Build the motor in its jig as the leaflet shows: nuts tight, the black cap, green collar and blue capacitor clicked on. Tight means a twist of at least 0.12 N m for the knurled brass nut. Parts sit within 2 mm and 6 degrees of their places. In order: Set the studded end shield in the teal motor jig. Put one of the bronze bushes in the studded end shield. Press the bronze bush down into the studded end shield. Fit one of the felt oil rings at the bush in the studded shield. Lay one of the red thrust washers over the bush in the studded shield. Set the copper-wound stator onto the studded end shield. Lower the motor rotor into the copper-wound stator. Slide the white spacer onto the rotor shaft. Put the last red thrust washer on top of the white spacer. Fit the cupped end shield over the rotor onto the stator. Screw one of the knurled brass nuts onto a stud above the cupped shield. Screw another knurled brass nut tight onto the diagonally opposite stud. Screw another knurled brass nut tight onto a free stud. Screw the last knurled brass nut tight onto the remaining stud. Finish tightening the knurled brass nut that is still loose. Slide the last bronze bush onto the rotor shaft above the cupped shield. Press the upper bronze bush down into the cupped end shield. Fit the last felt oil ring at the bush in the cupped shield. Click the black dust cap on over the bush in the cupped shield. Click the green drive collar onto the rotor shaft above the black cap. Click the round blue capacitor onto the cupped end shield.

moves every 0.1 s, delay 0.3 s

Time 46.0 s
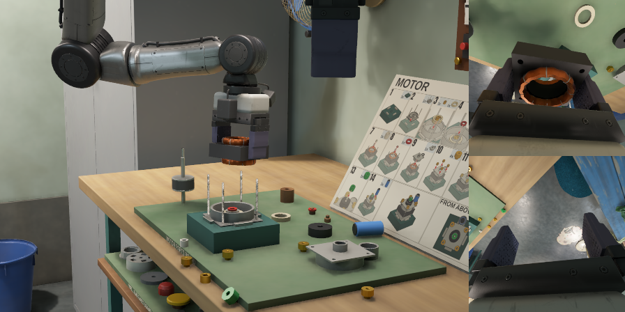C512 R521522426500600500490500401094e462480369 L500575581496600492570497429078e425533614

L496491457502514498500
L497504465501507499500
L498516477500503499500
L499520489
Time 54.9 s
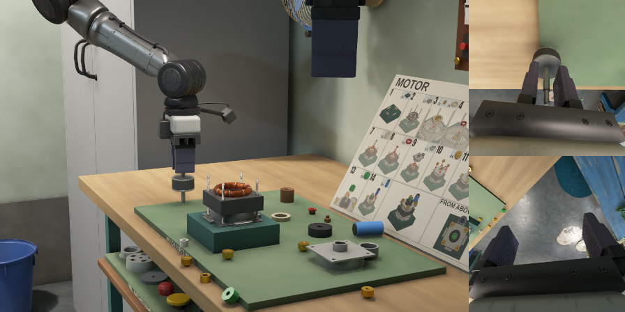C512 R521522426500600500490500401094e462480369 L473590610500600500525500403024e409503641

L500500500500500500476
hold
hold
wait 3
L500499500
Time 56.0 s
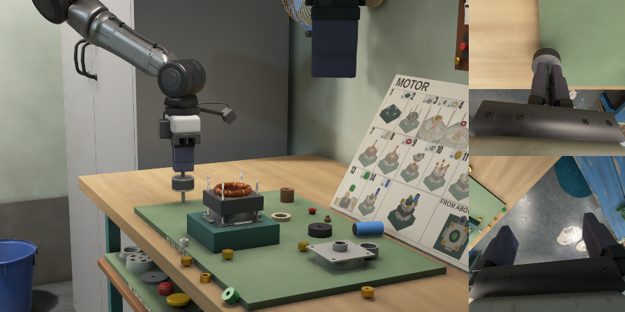C512 R521522426500600500490500401094e462480369 L472589610500600500525500403008e409503641

L513470469
L519477458
L522481452
L522481451
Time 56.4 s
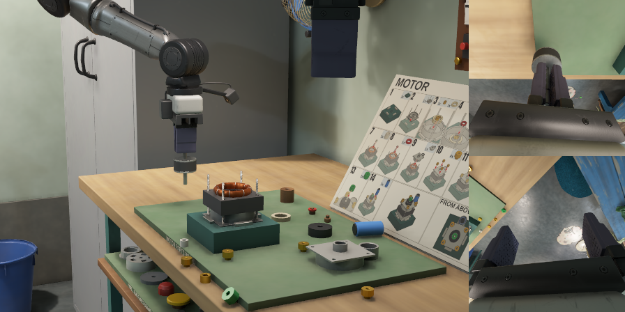C512 R521522426500600500490500401094e462480369 L475577605500600500525500403008e409499644

L522481452
L522481452
L522481451
L521482452
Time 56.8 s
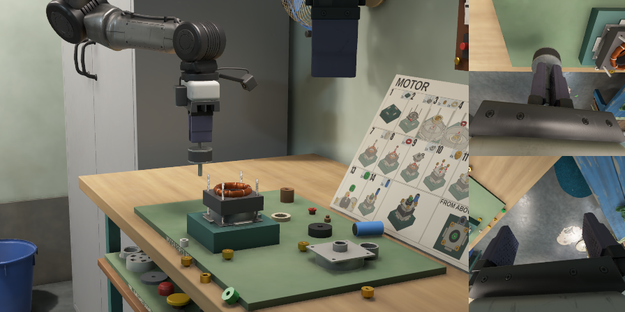C512 R521522426500600500490500401094e462480369 L483569586500600500525500403008e418512637

L520490454
L519500458
L514514469
L508522482
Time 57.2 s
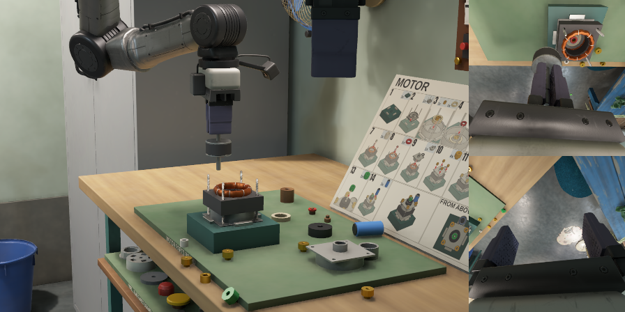C512 R521522426500600500490500401094e462480369 L492562565500600500525500403008e432529623

L502523493
L500517498
L500509500
hold
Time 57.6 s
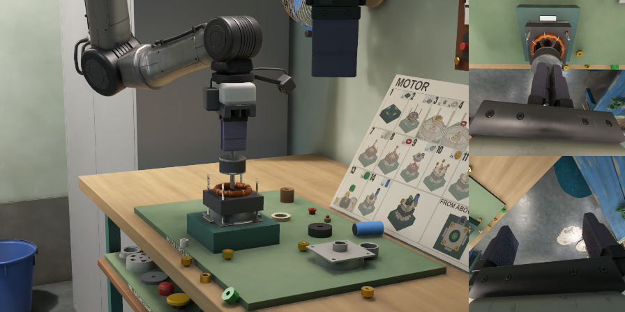C512 R521522426500600500490500401094e462480369 L498569554500600500525500403008e440536610

hold
hold
L500505501
L500511500
L500511500
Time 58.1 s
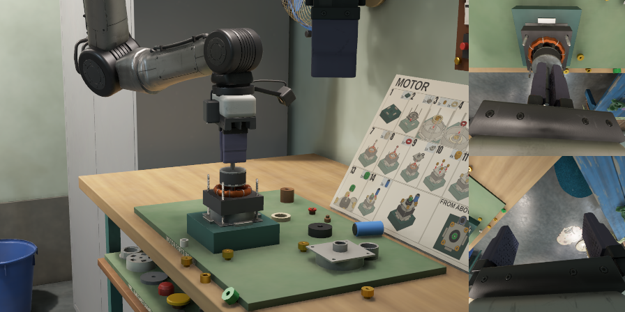C512 R521522426500600500490500401094e462480369 L498572553500600500525500403008e439537609

L500507500
L501504501
L500504500
L500508500
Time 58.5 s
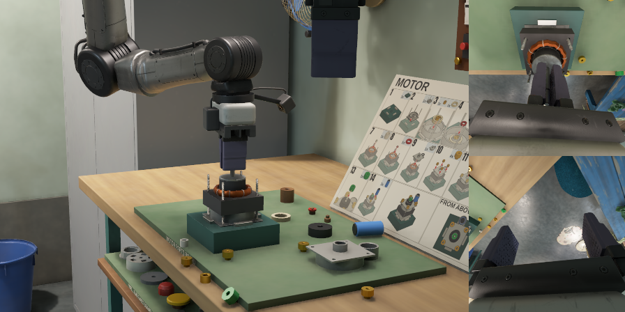C512 R521522426500600500490500401094e462480369 L498576553500600500525500403008e438537609

L500511500
L500509500
L500506500
L500504500
